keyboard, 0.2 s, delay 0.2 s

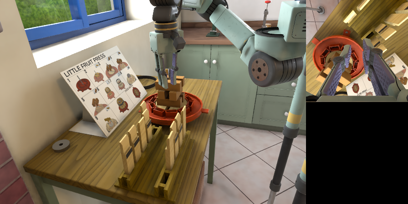R 29 252 635, 0 100 0, -91 0 -41, 23. Base. Camera 1259, -3 46 89, 100 7 0

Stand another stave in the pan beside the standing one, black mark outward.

> a2 f3 s34 i1 e8
